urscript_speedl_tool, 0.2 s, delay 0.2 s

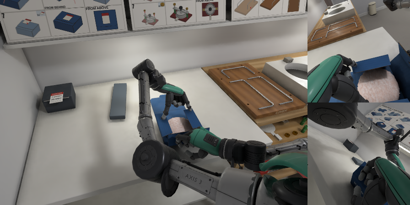R 98 537 405, -48 82 31, -69 -57 44, 7, tips 18 31 106, 18 63 108, 6 44 74, -10 40 66, -21 39 60. L 94 517 566, 15 94 -31, -91 1 -42, 74, tips 15 14 121, 16 -106 124, 6 -44 74, -10 -40 66, -21 -39 60. Base. Camera 1406, 0 63 77, 100 0 0

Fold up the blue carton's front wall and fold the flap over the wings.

speedl(in_tool([0.000, 0.000, 0.000, 0.00, 0.00, 0.00]), a=5) # right
rq_move(237) # right
set_thumb([0.000, 0.000, 0.000]) # right
set_index([0.000, 0.000, 0.000]) # right
set_middle([0.000, 0.000, 0.000]) # right
set_ring([0.000, 0.000, 0.000]) # right
set_little([0.000, 0.000, 0.000]) # right
speedl(in_tool([0.000, 0.000, 0.000, 0.00, 0.00, 0.00]), a=5) # left
rq_move(56) # left
set_thumb([0.000, 0.000, 0.000]) # left
set_index([0.000, 0.000, 0.000]) # left
set_middle([0.000, 0.000, 0.000]) # left
set_ring([0.000, 0.000, 0.000]) # left
set_little([0.000, 0.000, 0.000]) # left
set_base([0.000, 0.000, 0.00])
